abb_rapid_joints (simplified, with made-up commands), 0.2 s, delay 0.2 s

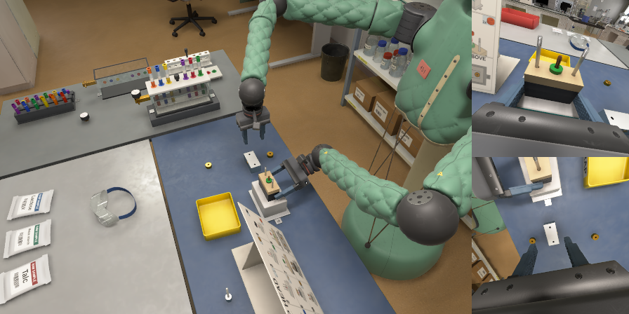R joints 97 35 -102 103 94 -81 -27, 771 -80 989, 0 0 -100, 100 8 0, 54. L joints 92 32 -124 122 5 -88 120, 754 84 894, 93 8 -36, 8 -100 0, 87. Torso joints 677. Camera 1017 800 1863, -13 -67 -73, -96 26 -6
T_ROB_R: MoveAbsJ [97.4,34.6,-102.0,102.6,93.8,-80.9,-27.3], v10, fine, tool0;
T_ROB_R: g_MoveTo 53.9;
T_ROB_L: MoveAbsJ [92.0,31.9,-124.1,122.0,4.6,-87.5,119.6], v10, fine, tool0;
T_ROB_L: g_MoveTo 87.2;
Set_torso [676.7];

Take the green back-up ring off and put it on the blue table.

T_ROB_R: MoveAbsJ [99.0,26.1,-100.3,98.9,96.6,-82.3,-22.7], v300, fine, tool0;
T_ROB_L: MoveAbsJ [91.9,31.8,-124.2,121.9,4.3,-87.4,119.6], v10, fine, tool0;
T_ROB_L: g_MoveTo 78.0;
Set_torso [678.5];
